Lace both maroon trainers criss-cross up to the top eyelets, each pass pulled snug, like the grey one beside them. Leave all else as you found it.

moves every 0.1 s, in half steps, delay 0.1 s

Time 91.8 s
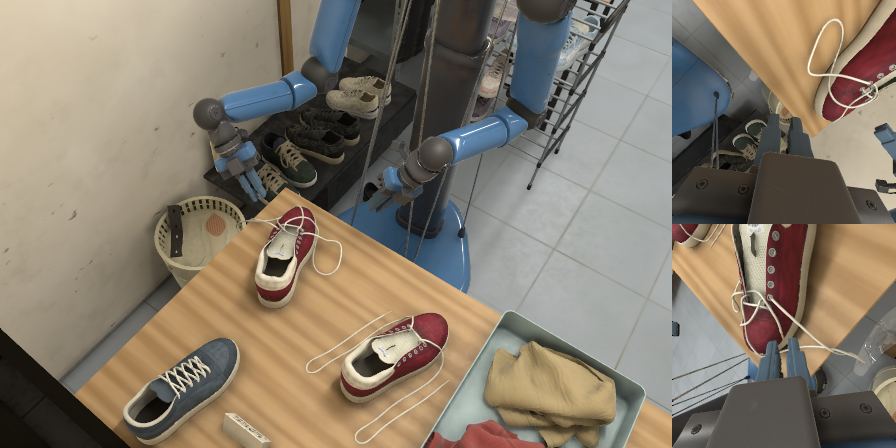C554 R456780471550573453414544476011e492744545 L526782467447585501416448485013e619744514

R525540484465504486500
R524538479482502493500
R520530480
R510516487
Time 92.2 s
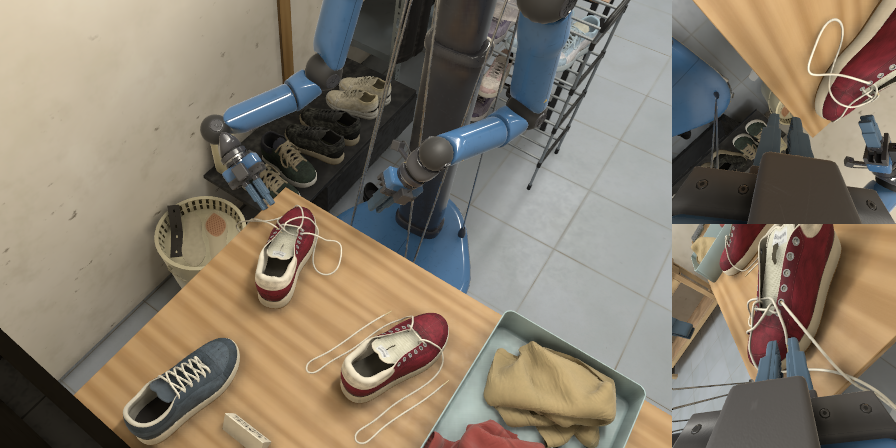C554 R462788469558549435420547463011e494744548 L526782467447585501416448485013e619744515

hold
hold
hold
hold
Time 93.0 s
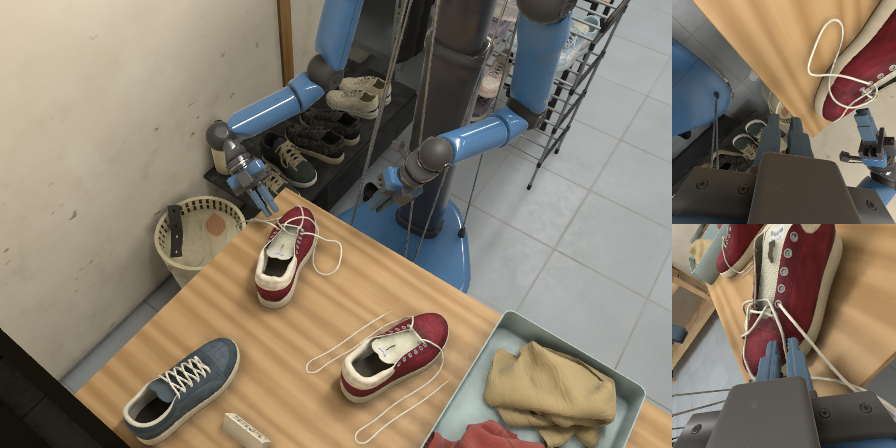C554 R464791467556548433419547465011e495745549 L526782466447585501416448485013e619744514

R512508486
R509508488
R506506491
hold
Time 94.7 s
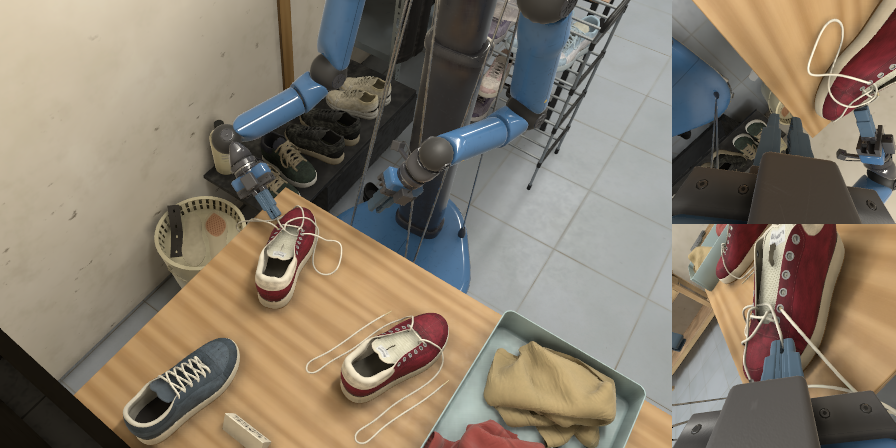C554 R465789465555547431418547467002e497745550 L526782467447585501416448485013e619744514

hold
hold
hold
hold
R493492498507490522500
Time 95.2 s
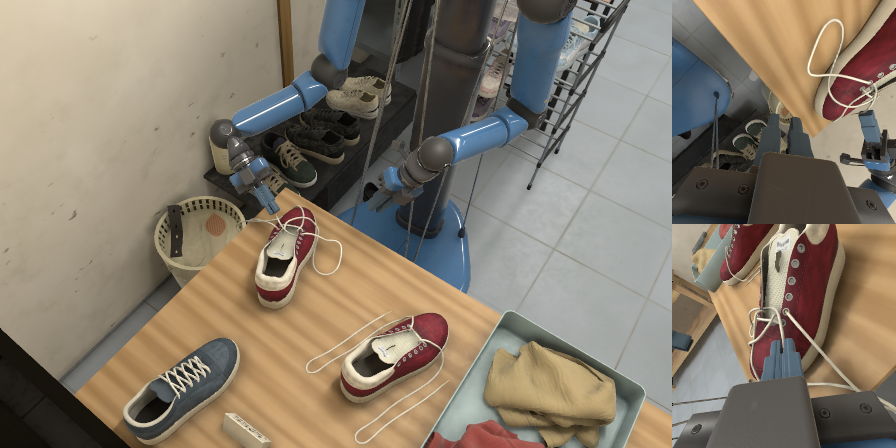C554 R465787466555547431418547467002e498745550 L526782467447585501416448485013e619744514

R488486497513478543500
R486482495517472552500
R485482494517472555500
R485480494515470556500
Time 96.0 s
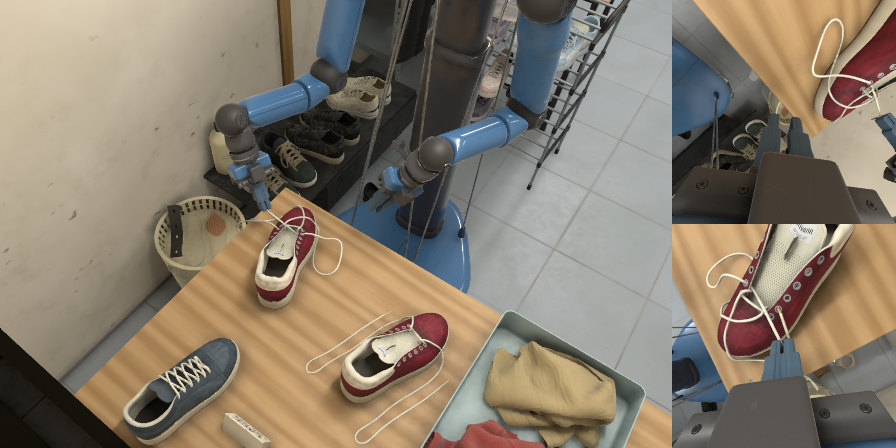C554 R459780464525588460420496440002e497745545 L526782467447585501416448485013e619744514

R482480496512470559500
R480478497512472559500
R477478500510472560500
R468476504510474560500
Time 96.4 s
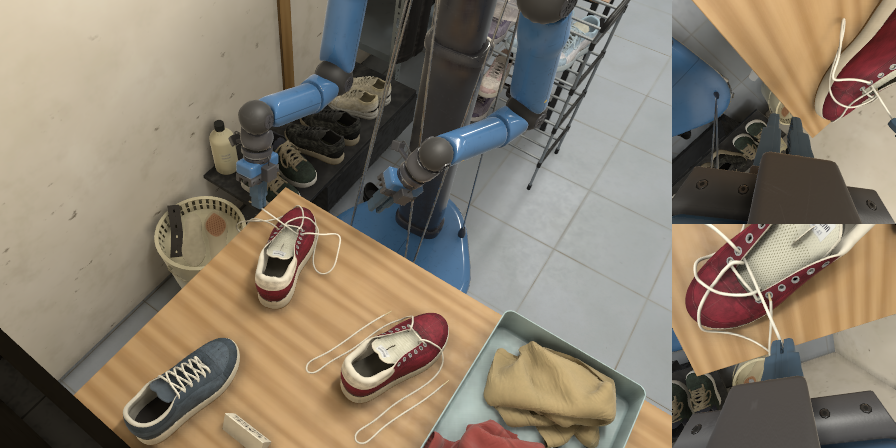C554 R455776463492595471443472423002e501745544 L526782466447585501416448485013e619744514

R459472508511476557500
R443468518510480550500
R435468527510486540500
R457480520506494521500
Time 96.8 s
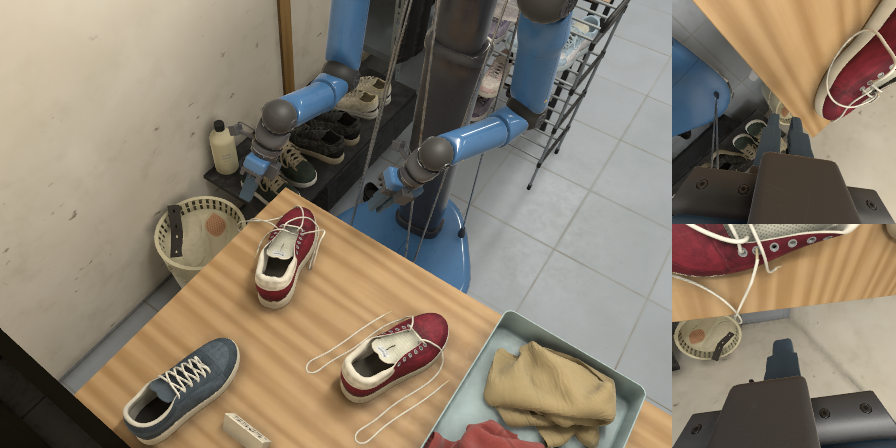C554 R446770465458587473474461412000e505746547 L526782467447585501416448485013e619744514

hold
hold
R500500500500500500500
hold
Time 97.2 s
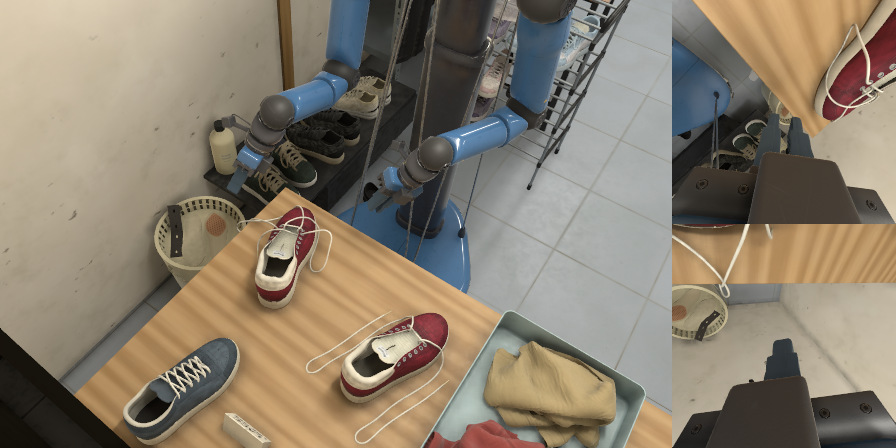C554 R441767467451583474480461410000e505746548 L526782467447585501416448485013e619744514

hold
hold
hold
hold
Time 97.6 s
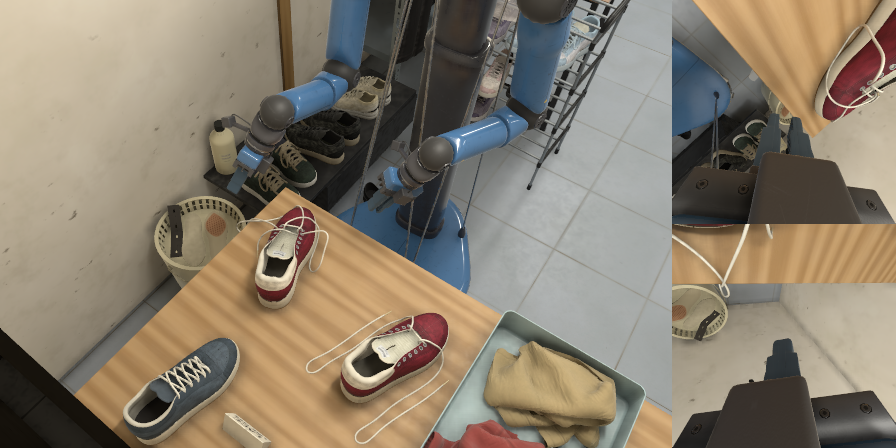C554 R440767467451583474480461410000e505746548 L526782467447585501416448485013e619744514

hold
R502498499499502498514
R502500499497512492500
R503504498491524484500
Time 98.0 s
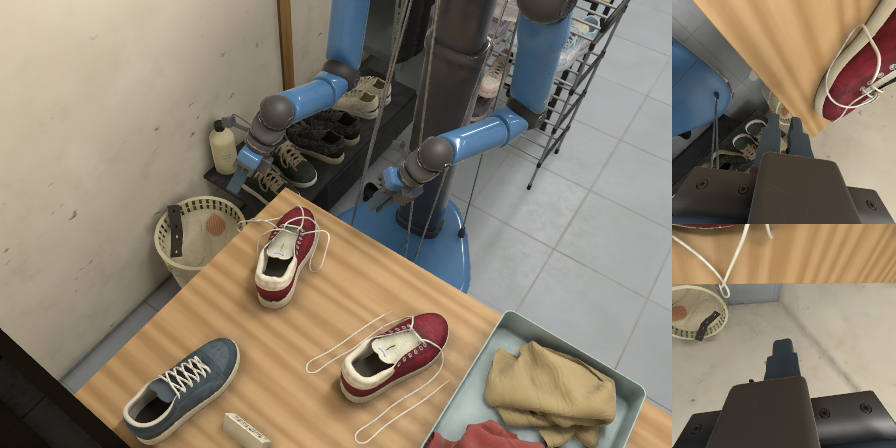C554 R441767467451583474480461410000e505746548 L526782467447585501416448485013e619744514

R505508496486540475500
R508510497483554468500
R509510496484560465500
R511510494485564464500
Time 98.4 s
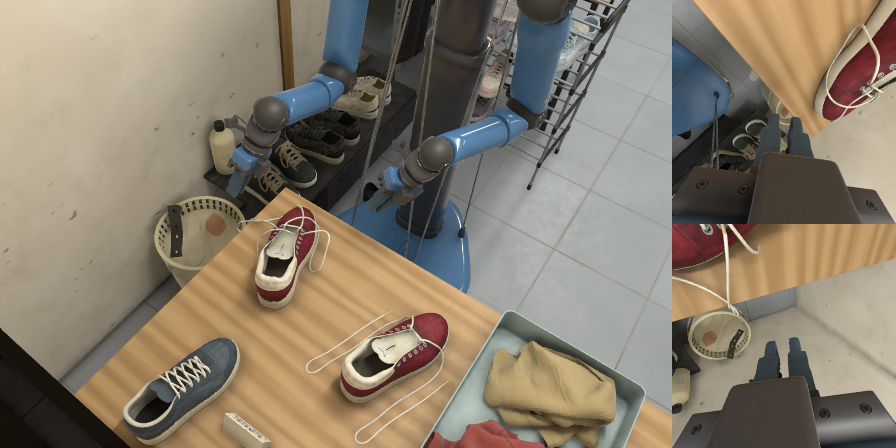C554 R442769466460589479448459425014e502745544 L526782467447585501416448485013e619744514

R510510493488566464500
R508510494490566467500
R509510496493566468500
R509510496496568468500
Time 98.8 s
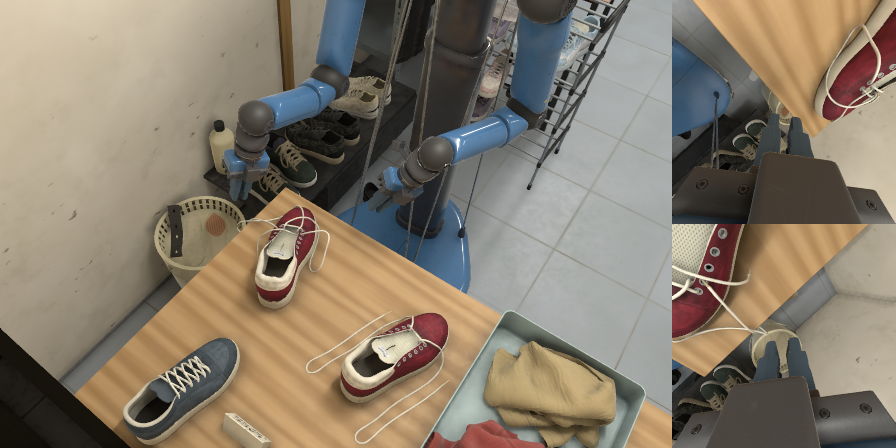C554 R444772465478597487408475470014e496742535 L526782467447585501416448485013e619744514

R508510494500566473500
R508508494502560476500
R508506497501542482500
R504504499502526489500
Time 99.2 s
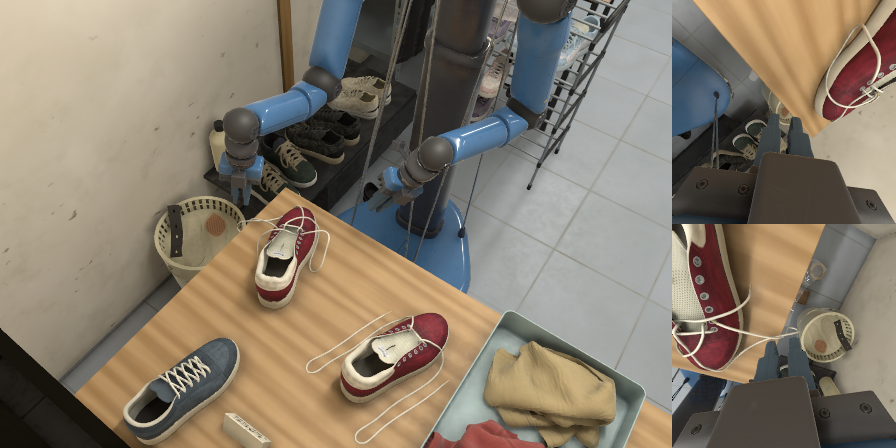C554 R446774464493600493401494516014e492740531 L526782467447585501416448485013e619744515

hold
hold
R500500500500500500500
hold
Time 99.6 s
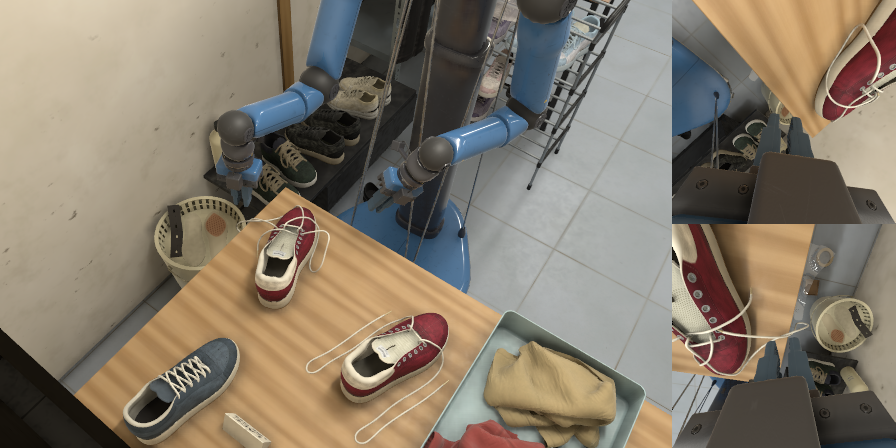C554 R446774464496600495403497524014e491739530 L526782467447585501416448485013e619744514

R499500498499498498503
R502502496501486494500
R505504494501470492500
R507508490500450487500
R509512486498436481494
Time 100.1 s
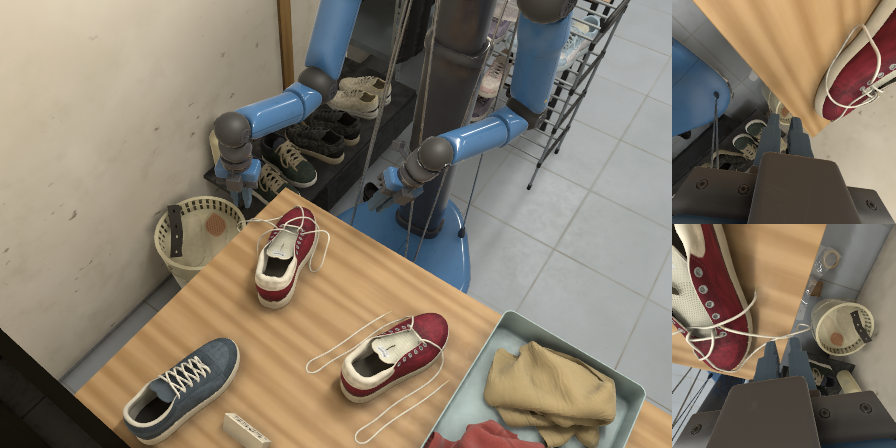C554 R447775463500600495401501513017e490739529 L526782467447585501416448485013e619744514

R511512482494430479500
R511512482490428477500
R511512482485428476500
R511512482482428476500
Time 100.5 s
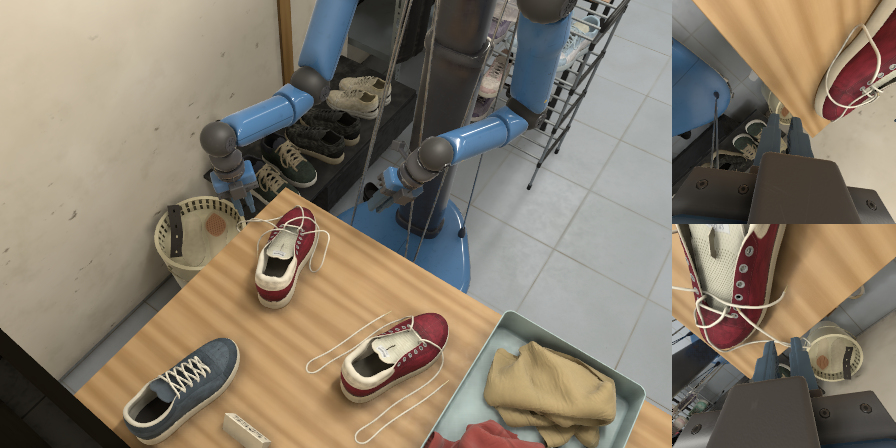C554 R449778459519598496409516462017e485735524 L526782467447585501416448485013e619744514

R512514483481430472500
R512514483480432470500
R511512482476434471500
R511512482473436470500
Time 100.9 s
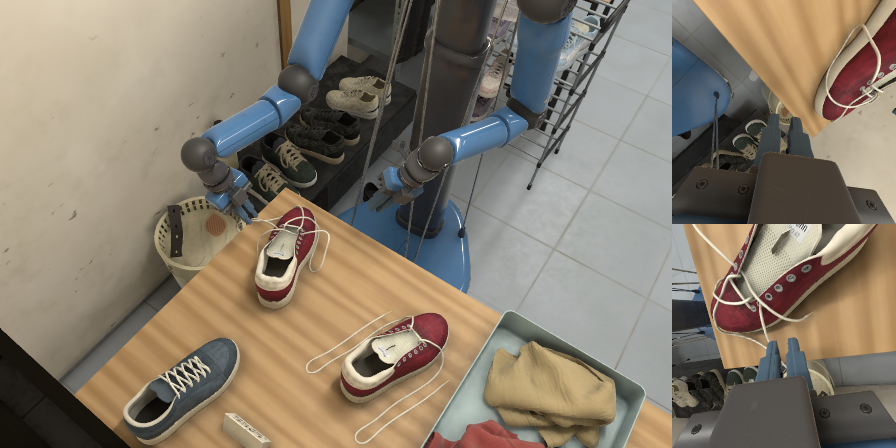C554 R452781455544590499452522415011e476727516 L526782467447585501416448485013e619744515

R512514483467440470500
R514516485464448472500
R521524492473466480500
R527530500484482489500
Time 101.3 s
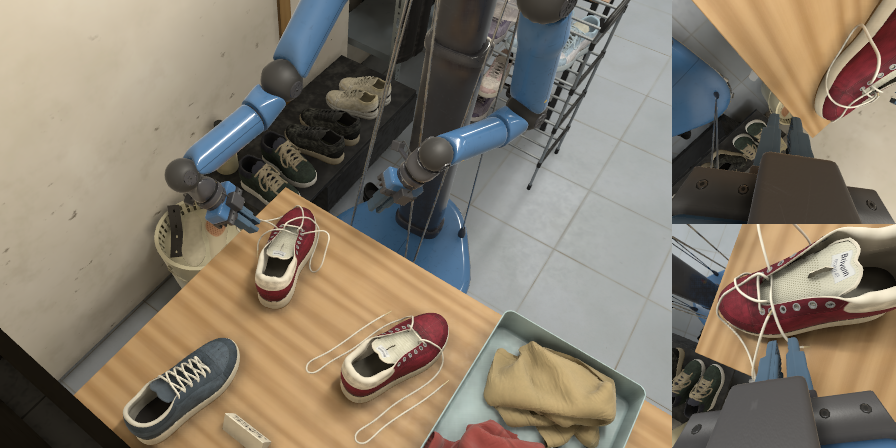C554 R455784451562578500495505400011e469718509 L526782466447585501416448485013e619744515

R527530502493492498500
R522524503497498500489
R514514502
hold
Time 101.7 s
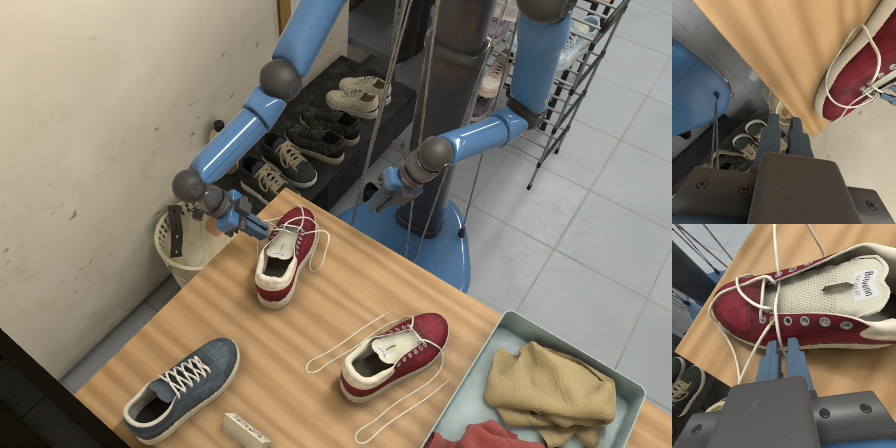C554 R460790451565576500500500400011e470719509 L526782467447585501416448485013e619744514

hold
hold
hold
hold
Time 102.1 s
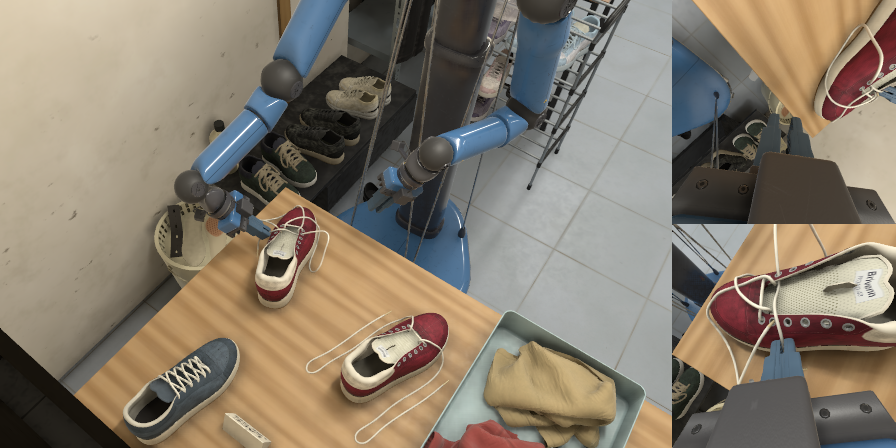C554 R460791451565576500500500400003e470720510 L526782467447585501416448485013e619744514

hold
R494500499501502514500
R487500500503504530500
R483498498503506540500
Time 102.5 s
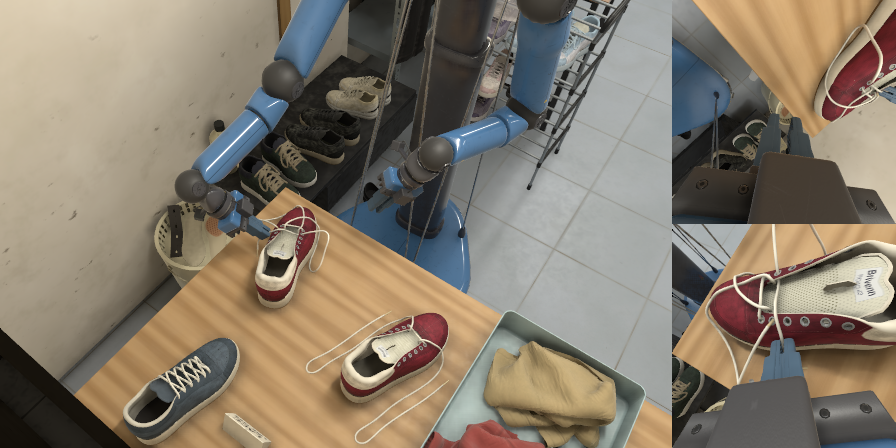C554 R460791451561579500499500400003e472722511 L526782466447585501416448485013e619744514

R480500497501508544500
R482518496500508533500
R484538495499504516500
R485542494499502506500
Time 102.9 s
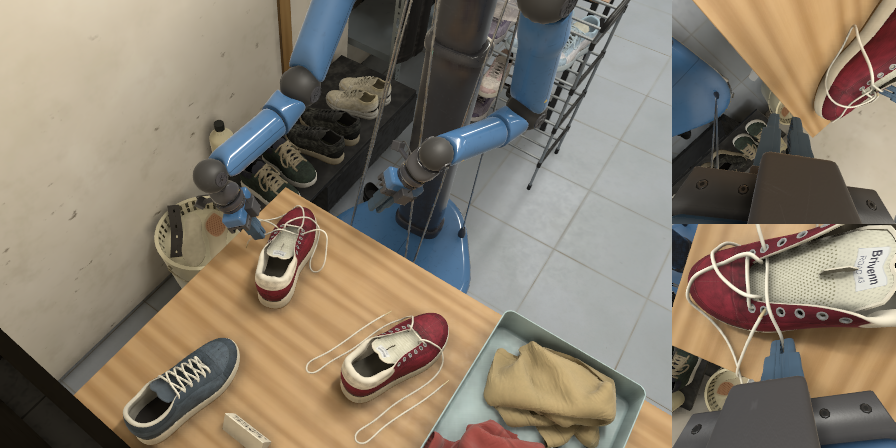C554 R456792451536593498494500400003e481730516 L526782467447585501416447485013e619744514

R489534496498500501511
R494518499500500500500
hold
R500498500
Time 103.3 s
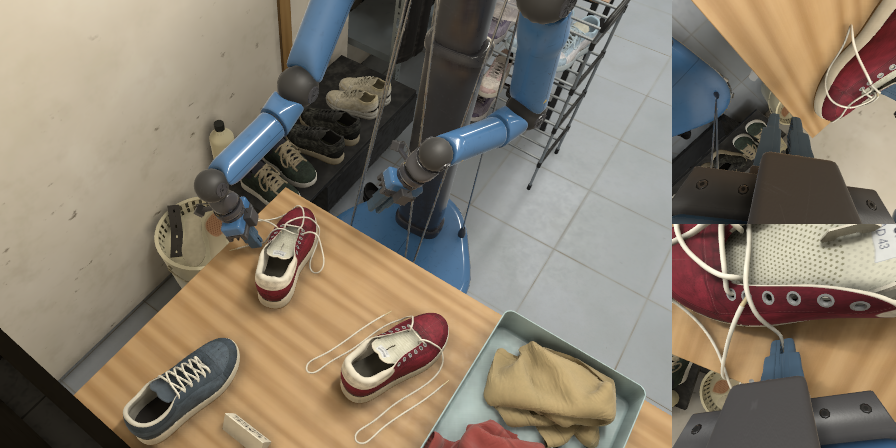C554 R453799450535594498493500400003e479728515 L526782466447585501416448485013e619744514

hold
hold
R497498500500500503500
R491486502501500512500
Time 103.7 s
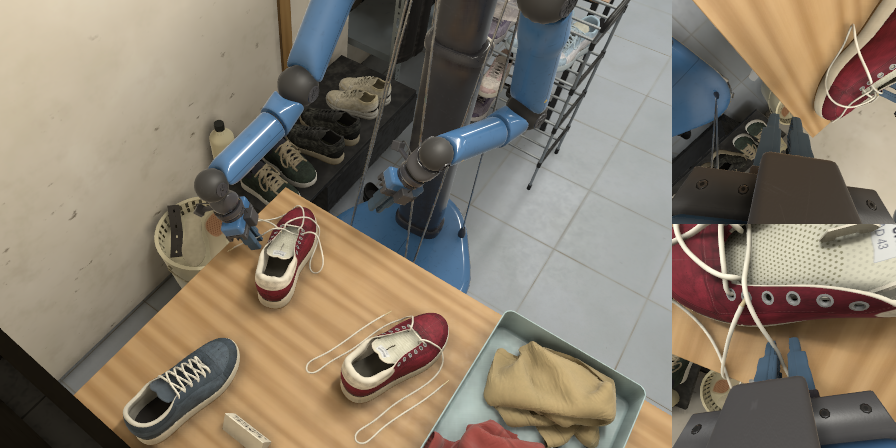C554 R454799450534594498493500400014e479728515 L526782467447585501416448485013e619744515

R485470504503500520500
R484466505501500522500
R485472504500500520500
R491486502
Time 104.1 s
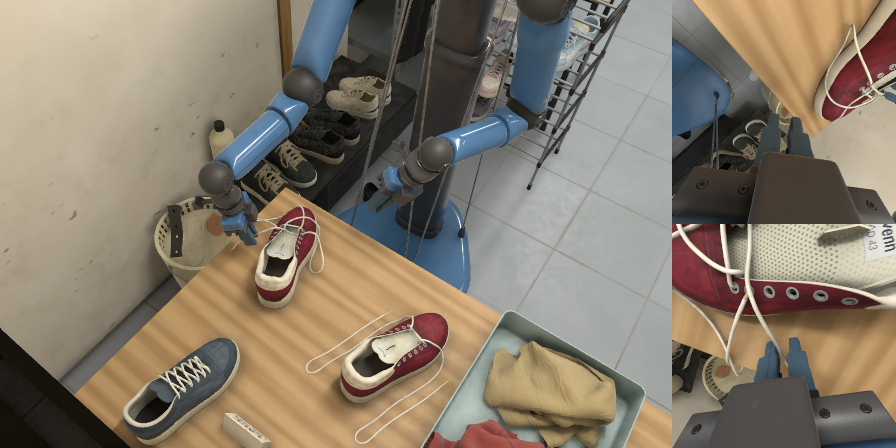C554 R450793450521598498493500400014e483732518 L526782467447585501416448485013e619744514

R497496500
hold
hold
R486504498501494494500
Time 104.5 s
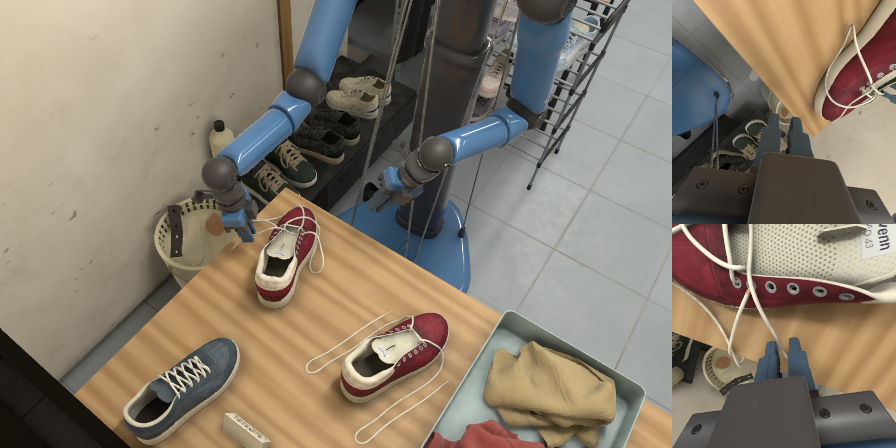C554 R449793451518598499493500400014e484732518 L526782466447585501416448485013e619744514

R470510497502488489500
R459514496501486484500
R458520494500486483500
R472526496499490488500
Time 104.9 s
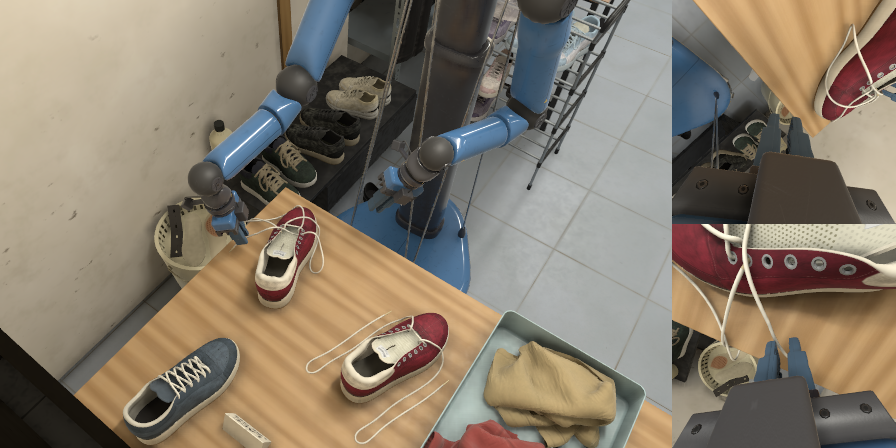C554 R444795450525597501500501400014e477725513 L526782467447585501416447485013e619744515

R493530500498496494500
R507530502
R508524501500500500486
R506514501
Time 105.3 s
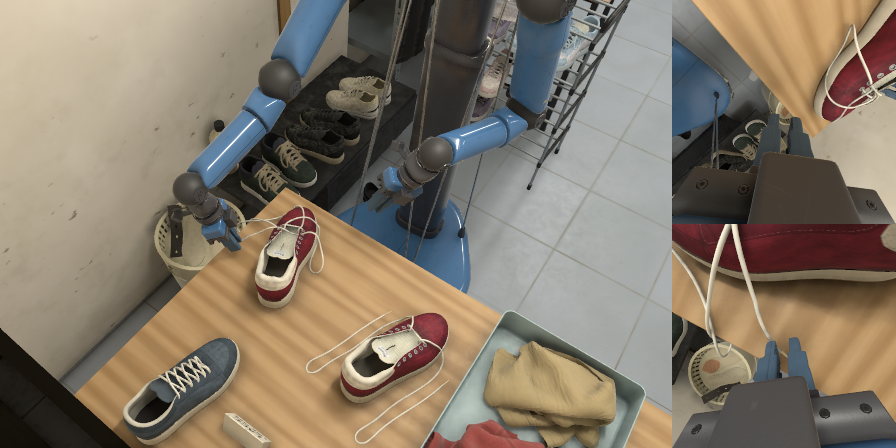C554 R441801449531595501505500400014e470717507 L526782466447585501416448485013e619744514

R502504499
R500502500
hold
hold
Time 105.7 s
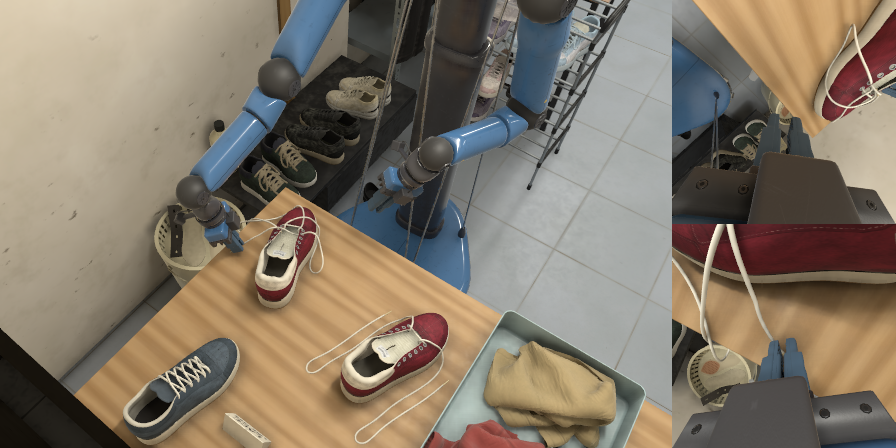C554 R442803449531595502505500400000e469716506 L526782466447585501416448485013e619744515

R500496500500500503500
R504488499502508509500
R510478500502518516500
R511474502502522519500
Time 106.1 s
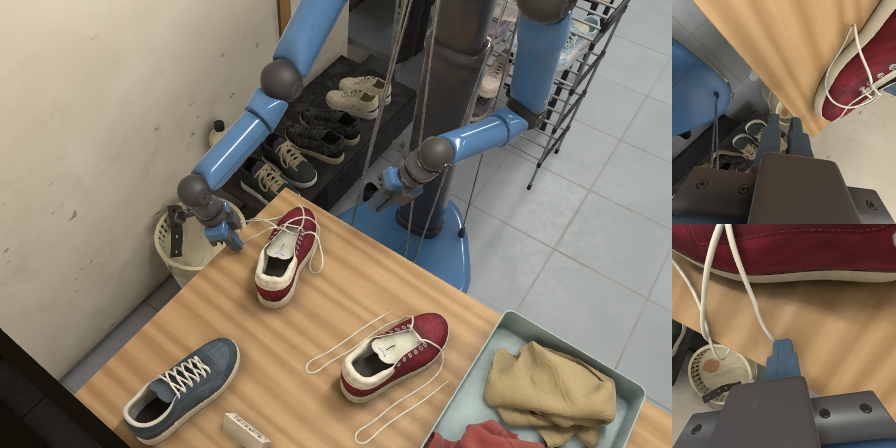C554 R442802449528596501503501400000e472720508 L526782466447585501416448485013e619744514

R511474502502522519500
R510476500499520516500
R506488501499512508500
hold
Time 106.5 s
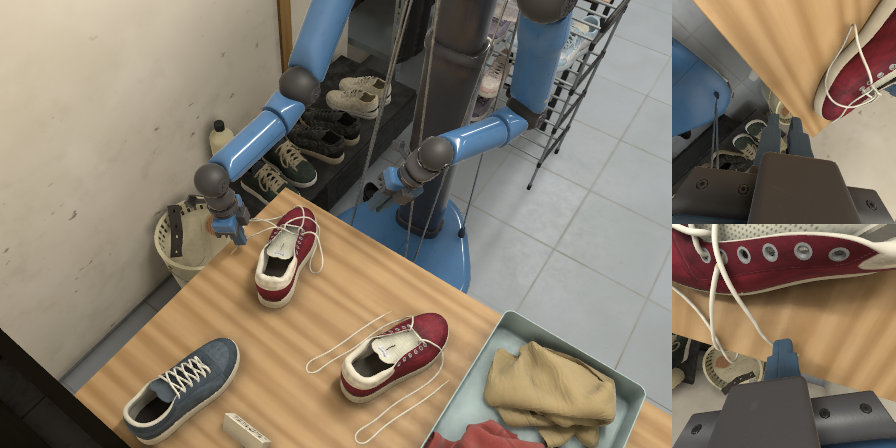C554 R444796450515599498486500401000e481729516 L526782467447585501416448485013e619744514

R499500498
hold
hold
R501480502500494503530
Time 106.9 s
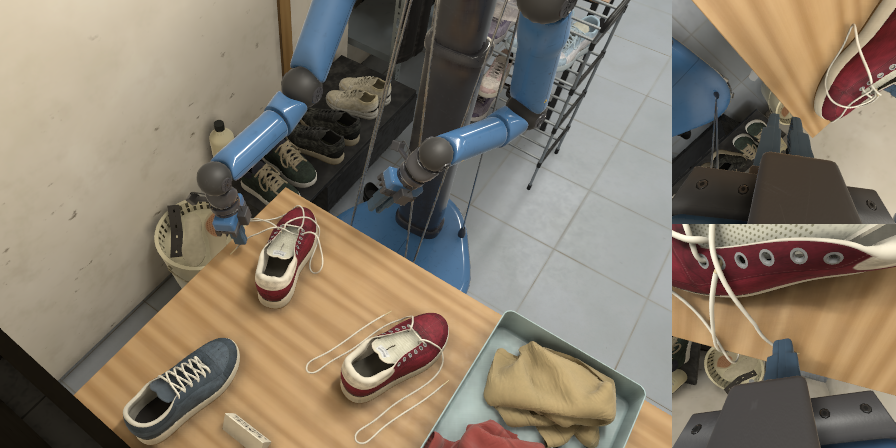C554 R444796449514599498485500401000e481730516 L526782466447585501416448485013e619744514

R504466505499486506500
R504476509500470510500
R507494512500456513500
R507506512499452516500
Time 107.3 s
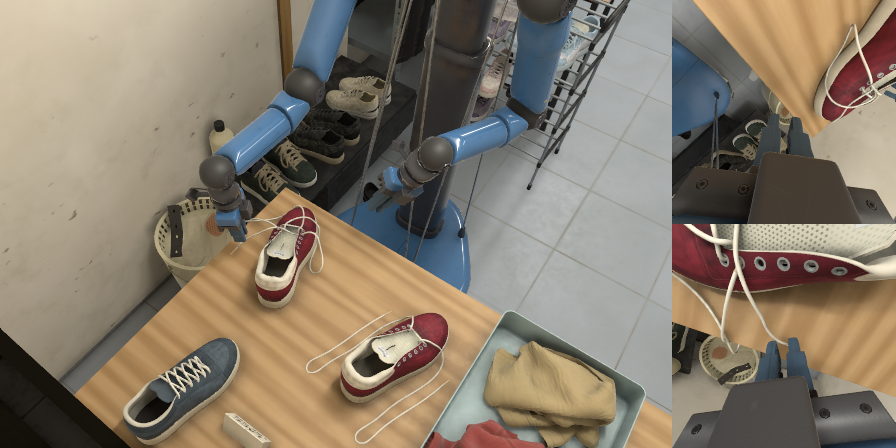C554 R445791451508600499501499400026e485732518 L526782467447585501416448485013e619744514

R506516511499456516500
R502536506500472510500
R501552502
R500550500
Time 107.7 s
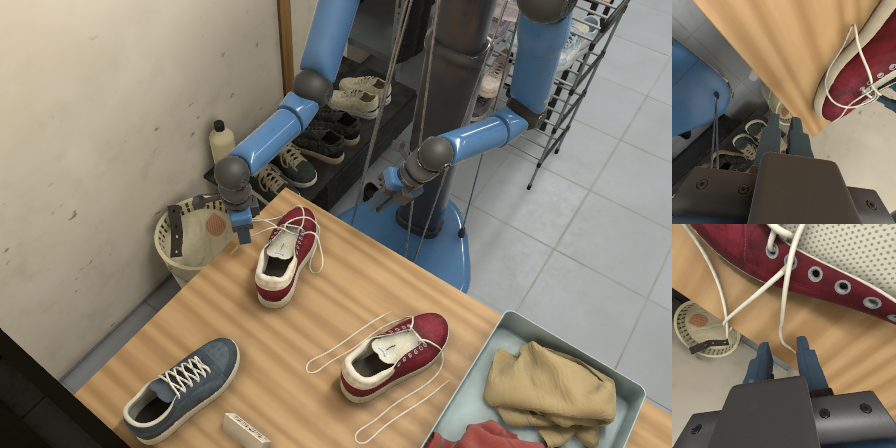C554 R446797453500600500528500404030e488734520 L526782467447585501416448485013e619744514

R500540500500500500470
R500522500
hold
hold
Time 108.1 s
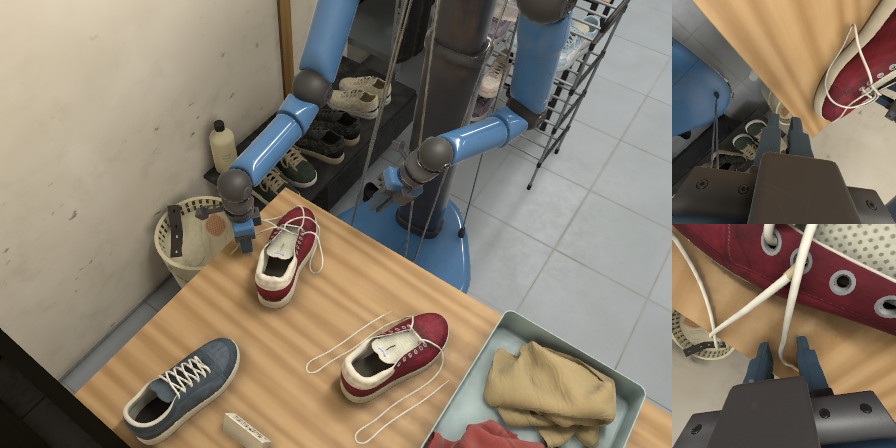C554 R446804453500600500528500404030e487734520 L526782466447585501416448485013e619744514

hold
hold
R501496502499502498500
R504478502499516498500
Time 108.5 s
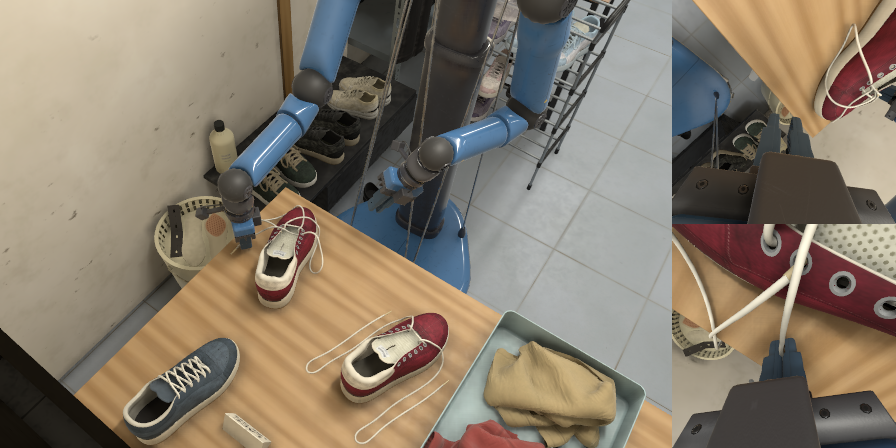C554 R446804453500600500528500404005e487734520 L526782467447585501416448485013e619744514

R505460504500532500500
R508454504500534500500
R508460504500528500500
R504476502502518499500
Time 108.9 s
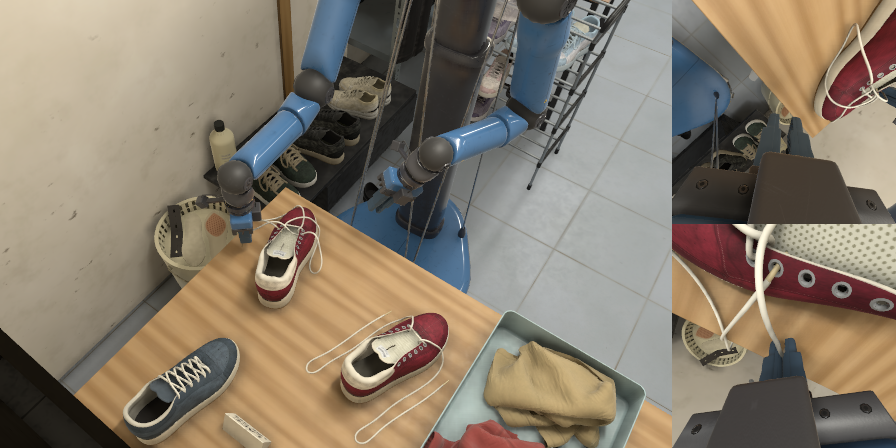C554 R447797453500600499509499400005e489735522 L526782467447585501416448485013e619744514

hold
hold
hold
hold
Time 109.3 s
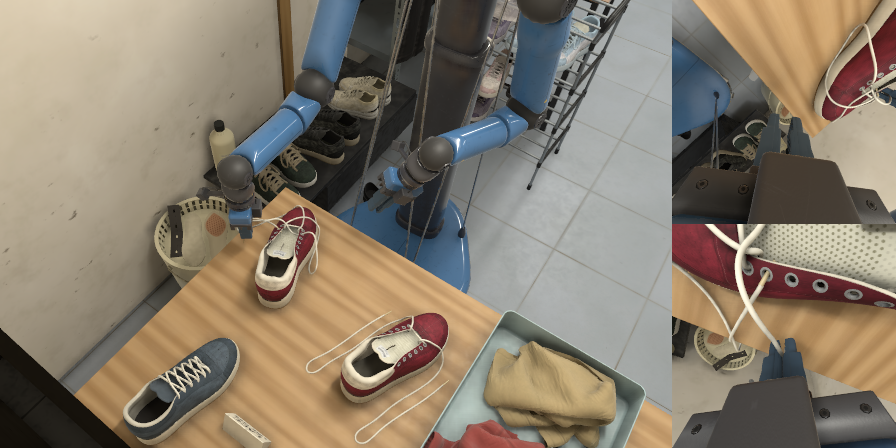C554 R447794453501600500501500400005e489735522 L526782466447585501416448485013e619744514

hold
R501500502
hold
hold
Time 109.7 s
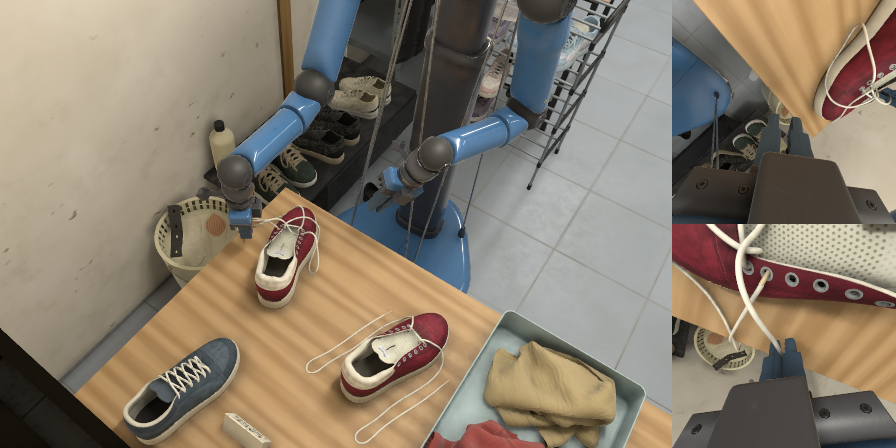C554 R447794454501600500502500400005e489735522 L526782467447585501416448485013e619744514

hold
hold
hold
R504472509491510522500
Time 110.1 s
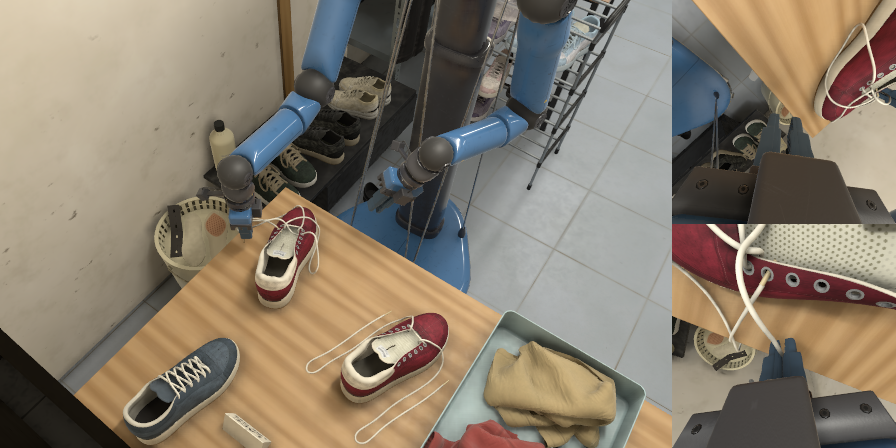C554 R447794453501600500502500400005e489735522 L526782467447585501416448485013e619744514

R507442520480520543500
R509428528472524549500
R504422532469524548500
R484418542467524542500
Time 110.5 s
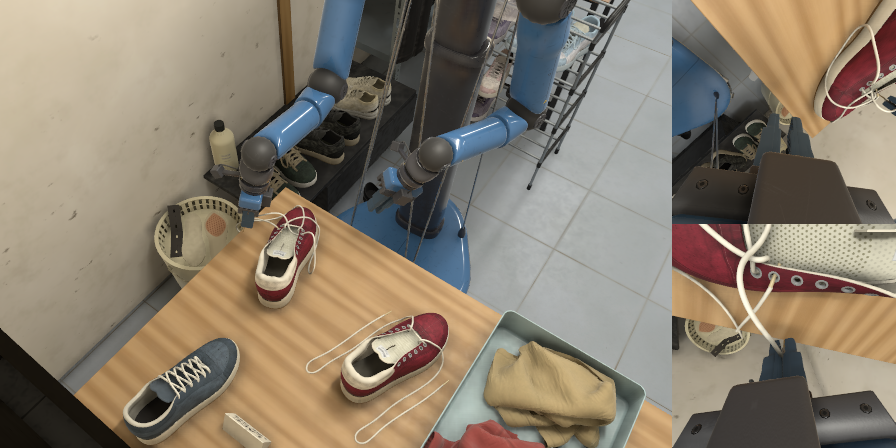C554 R449784457475596489491486401005e499742534 L526782466447585501416448485013e619744514

R456420551467524532500
R428436557478520517500
R410452560491514504500
R402462559499510498500
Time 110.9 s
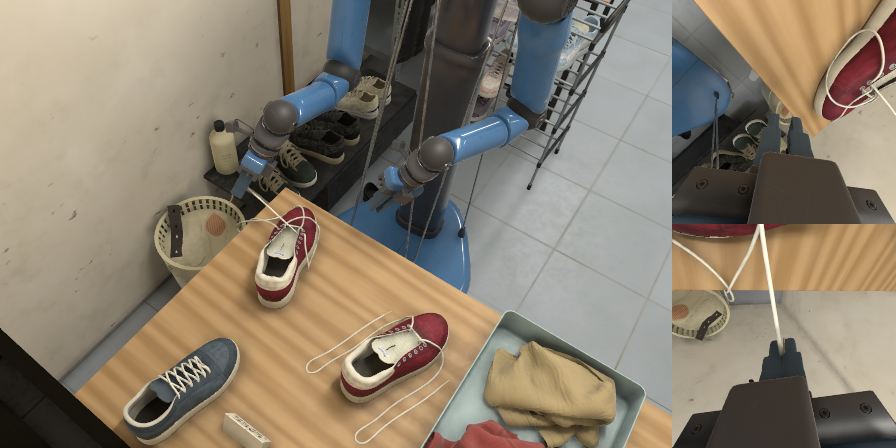C554 R440768468451584475481462409005e505746548 L526782467447585501416447485013e619744515

R401464557501506494500
R401466557501506494500
R402466559499506496500
R402466559498504497500
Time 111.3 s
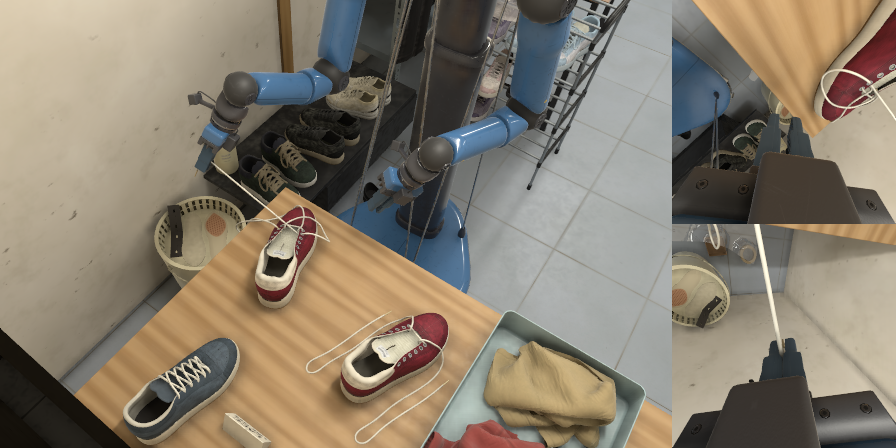C554 R419760480453585477475462411005e497745545 L526782466447585501416448485013e619744514

R402466559498504497500
R401466557499504498500
R402468556497504500500 L497498500502498499500
R408470554 L485488496506490491500
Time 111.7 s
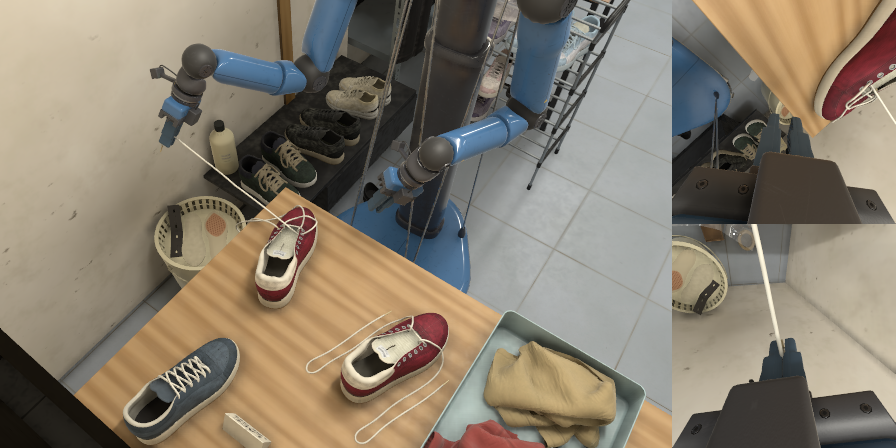C554 R397753493454586477471461412005e484741543 L526782467447585501416448485013e619744515

R416472551497502500500 L467474492510480480500
R430480540 L444458485512464466500
R446488528 L428450481509454458500
R458496521497500500500 L414458479491482462500
